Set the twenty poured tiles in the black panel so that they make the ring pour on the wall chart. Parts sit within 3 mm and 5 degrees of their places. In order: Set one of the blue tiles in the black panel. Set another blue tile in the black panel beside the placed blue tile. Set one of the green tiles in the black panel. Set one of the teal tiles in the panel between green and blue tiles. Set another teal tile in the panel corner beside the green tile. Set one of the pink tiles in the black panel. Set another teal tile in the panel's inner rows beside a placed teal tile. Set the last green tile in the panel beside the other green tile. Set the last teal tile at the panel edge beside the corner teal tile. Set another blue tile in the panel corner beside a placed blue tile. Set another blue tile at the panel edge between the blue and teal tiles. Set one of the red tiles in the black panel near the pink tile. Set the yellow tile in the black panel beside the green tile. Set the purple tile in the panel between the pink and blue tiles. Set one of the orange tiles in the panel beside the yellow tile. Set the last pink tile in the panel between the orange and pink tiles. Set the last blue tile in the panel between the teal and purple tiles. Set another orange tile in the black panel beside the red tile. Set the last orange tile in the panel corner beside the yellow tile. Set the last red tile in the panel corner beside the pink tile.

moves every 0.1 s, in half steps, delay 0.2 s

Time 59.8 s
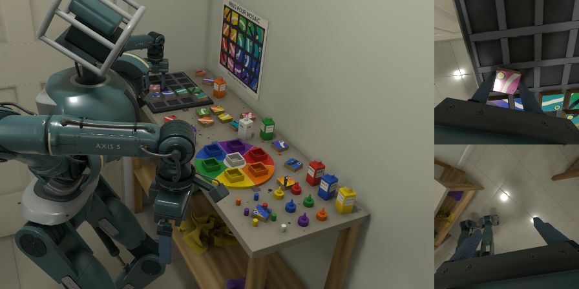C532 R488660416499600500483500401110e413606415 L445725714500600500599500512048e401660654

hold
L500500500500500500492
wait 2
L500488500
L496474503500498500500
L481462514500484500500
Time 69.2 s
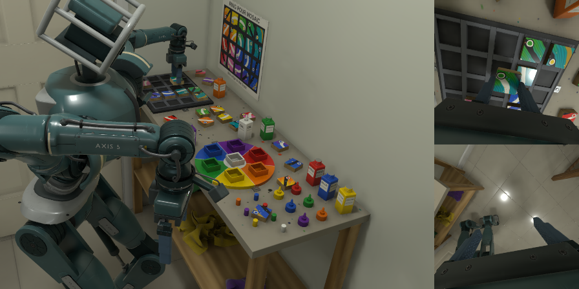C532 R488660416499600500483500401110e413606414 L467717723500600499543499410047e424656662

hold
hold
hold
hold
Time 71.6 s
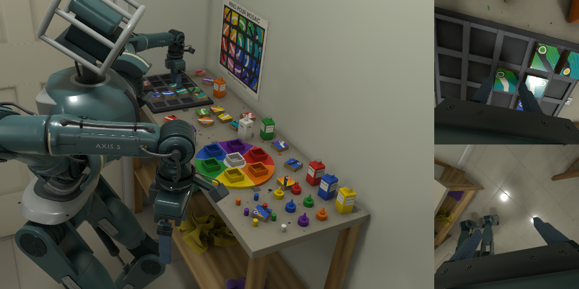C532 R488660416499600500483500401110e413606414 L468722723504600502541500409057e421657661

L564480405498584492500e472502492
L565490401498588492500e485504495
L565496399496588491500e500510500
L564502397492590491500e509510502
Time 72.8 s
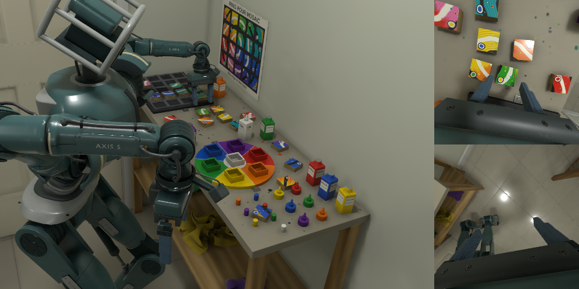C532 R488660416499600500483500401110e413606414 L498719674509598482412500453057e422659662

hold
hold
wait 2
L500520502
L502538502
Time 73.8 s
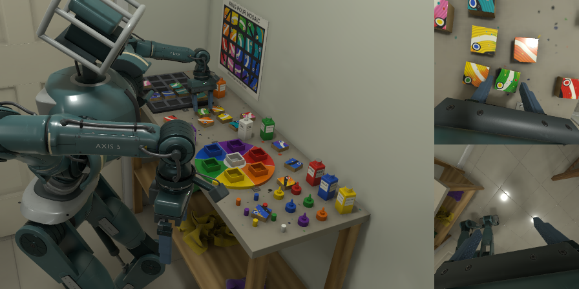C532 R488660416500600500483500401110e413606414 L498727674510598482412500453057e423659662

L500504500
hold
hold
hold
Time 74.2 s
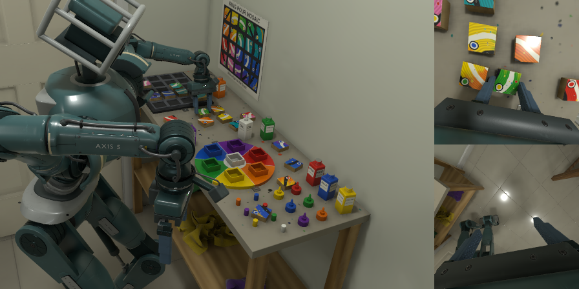C532 R488660416500600500483500401110e413606414 L498729674510598482412500453047e423659662

L500500500500500500492
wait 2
L500486500
L500470502500496500500e491504498
L497454517500472500500e485502497
L495448536500446500500e481498496
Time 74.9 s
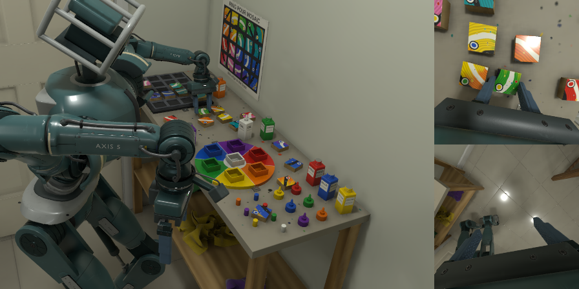C532 R488660416499600500483500401110e413606414 L498727674510598482412500453047e422660662

L490458551500424500500e478502494
L488472560500410500500
L486482562502404498500
L485486564502404500500e483492495
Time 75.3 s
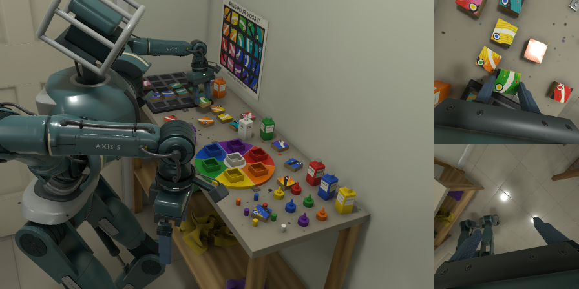C532 R488660416500600500483500401110e413605414 L497717682517598487440500420047e418659661

L484488563502404500500e489498496
L483492565500402500500e500496500
L483494565500402498500e507492503
L482496563502402498500e513492505
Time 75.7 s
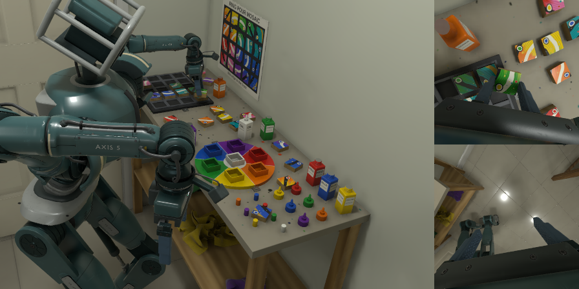C532 R488660416499600500483500401110e413606414 L494714696520598502508500400047e416658660

L481498563502404500500e515494505
L480500561502404500500e524492507
L480502561502402500500e533494510
L480502561502402500500e539496508
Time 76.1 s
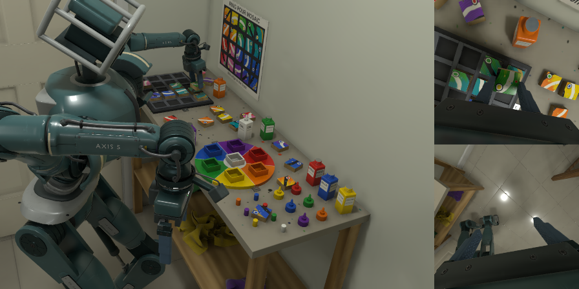C532 R488660416499600500483500401110e413606414 L489714710514598515572500431047e420657661

L478504560502404500500e547498509
L477508558502406500500e553498507
L480512551502414500500e557500507
L484514542502428500500e556502505
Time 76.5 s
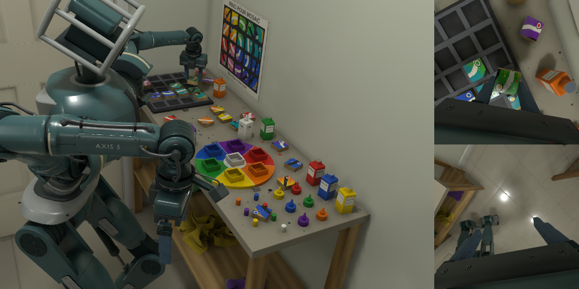C532 R488660416500600500483500401110e413606414 L485715723501598520600500496047e430656663

L490514529502450500500e543502501
L493512518502472500500e529502500
L497508507500488500500e512502500
hold
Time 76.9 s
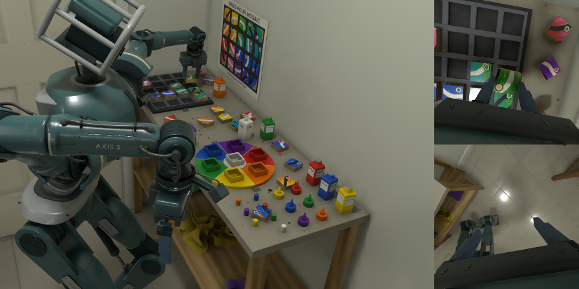C532 R488660416500600500483500401110e413606414 L482718731491598519591500541047e439657663

L500500500500500500500
hold
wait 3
L500514500
L498528500
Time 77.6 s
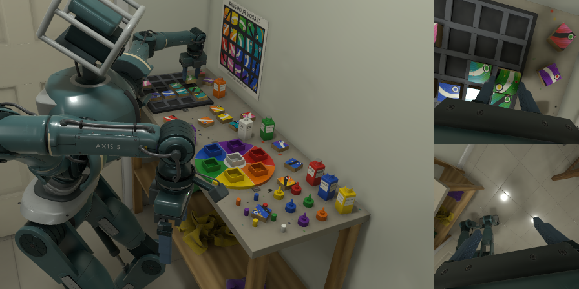C532 R488660416500600500483500401110e413606414 L482719731491598519590500544047e440657663

L498530500
L498524500
L500518500
L500514500
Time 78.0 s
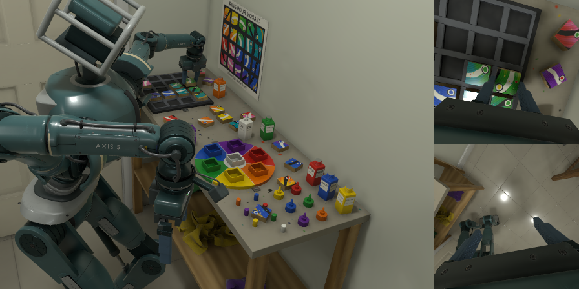C532 R488660416499600500483500401110e413606414 L482724731491598519590500544047e441657663

L502508500
L500506500500500498510
L500502500500500500506
hold
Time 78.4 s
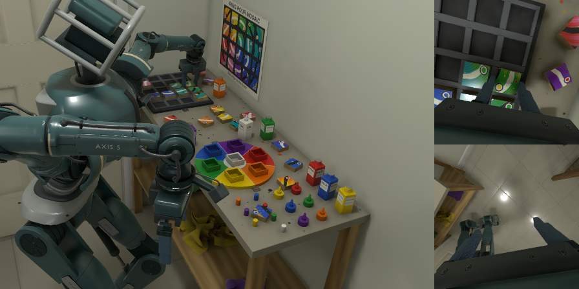C532 R488660416500600500483500401110e413606414 L482726731491598519590500544047e441657663

hold
hold
hold
hold
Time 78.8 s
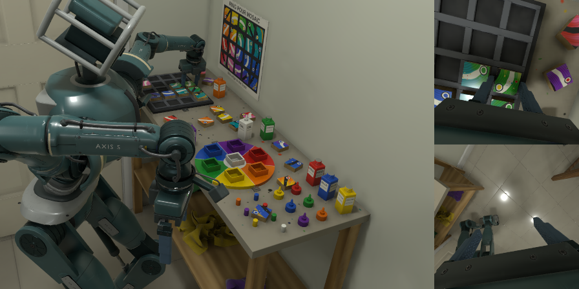C532 R488660416500600500483500401110e413606414 L482726731491598519590500544053e441657663

L502486500
L507470492498500498507
L523460464496498499500
L543458432495496497500
L560466408495496497500e474498501
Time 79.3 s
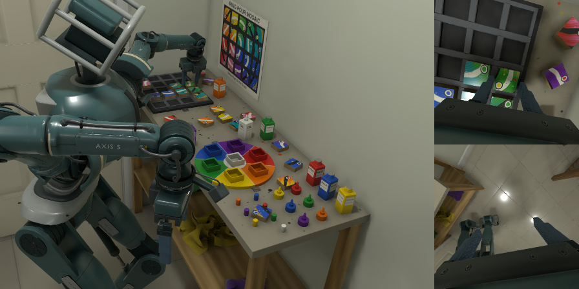C532 R488660416500600500483500401110e413606414 L483722730491598517590500545060e439656663

L568476394493494497500e488504500
L574486386491494496500
L574492386491494496500
L574496384491494496500
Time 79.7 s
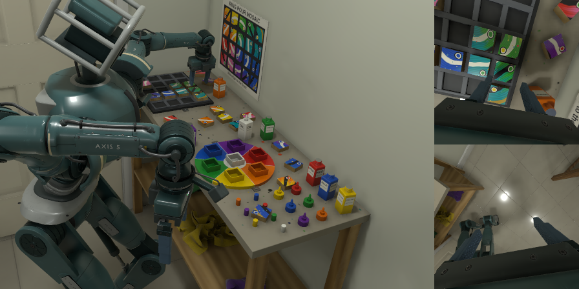C532 R488660416499600500483500401110e413606414 L496715710493599514588500548060e436656663

L574498384491494496500
L572500385491494496500
L572504385491494496500
L574508386492494493500
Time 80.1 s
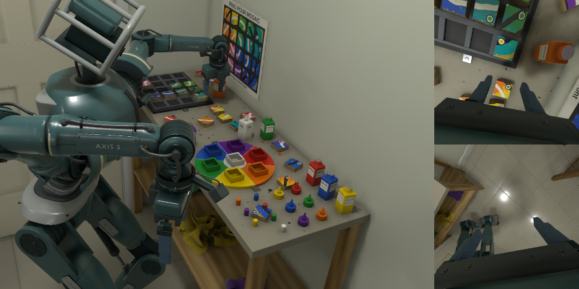C532 R488660416499600500483500401110e413606414 L511714685495600508586500551060e442656663

L573512389492494493500
L563516401493494495500
L552520418493496497500
L534522446495498497500
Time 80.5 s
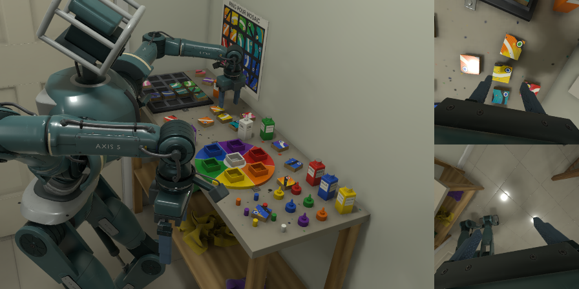C532 R488660416499600500483500401110e413606414 L527716661499600503583500555060e454657662

L519520472498498498500
L508512490
L502504498
hold
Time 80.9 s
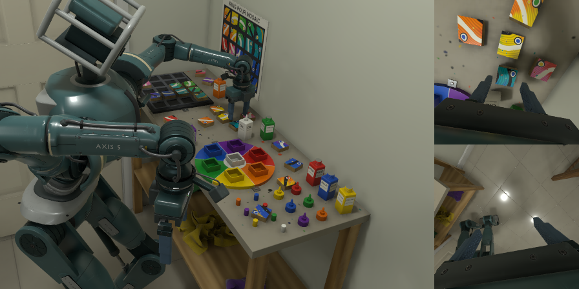C532 R488660416500600500483500401110e413606414 L533720651500600500582500557060e459658661

hold
hold
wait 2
L500518500
L500536500
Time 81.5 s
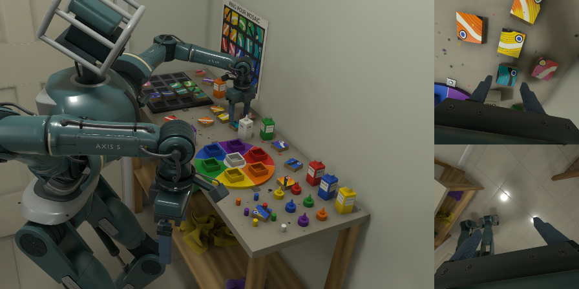C532 R488660416500600500483500401110e413606414 L533720651500600500582500557060e459657661

L500540500
L500532500
L500520500
L500510500500500500480
